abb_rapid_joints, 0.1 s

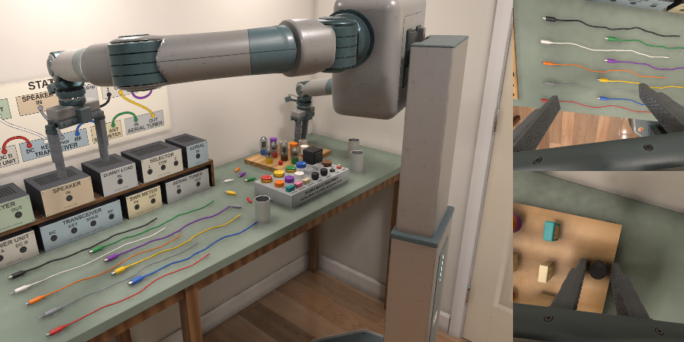R joints 36 46 -23 41 53 -71 -13, 603 -685 856, 12 -2 -99, -16 -99 0, 39. L joints 91 58 -97 79 -88 84 -160, 653 501 1143, 0 0 -100, 0 -100 0, 128. Torso joints 925. Base. Camera -340 1255 1577, 49 -79 -37, -86 -51 -3
T_ROB_R: MoveAbsJ [36.2,45.6,-23.2,41.0,52.8,-70.6,-12.7], vmax, fine, tool0;
T_ROB_R: g_MoveTo 38.7;
T_ROB_L: MoveAbsJ [91.0,58.3,-97.4,78.8,-88.3,83.6,-159.5], vmax, fine, tool0;
T_ROB_L: g_MoveTo 128.0;
Set_torso [924.5];
Set_base [0.0,0.0,0.0];

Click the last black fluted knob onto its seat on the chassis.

T_ROB_R: MoveAbsJ [36.4,45.5,-23.2,40.7,52.8,-70.6,-12.9], vmax, fine, tool0;
T_ROB_R: g_MoveTo 0.0;
